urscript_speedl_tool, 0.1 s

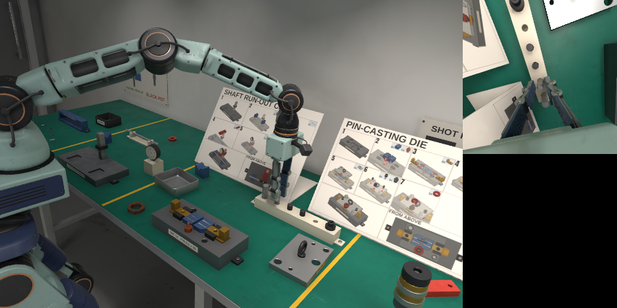R 164 530 901, 0 100 0, -66 0 -75, 26. Base. Camera 601, 2 42 91, 100 -5 0

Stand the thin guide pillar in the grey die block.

speedl(in_tool([0.000, 0.000, 0.000, 0.00, 0.00, 0.00]), a=5)
rq_move(255)
set_base([0.000, 0.000, 0.00])
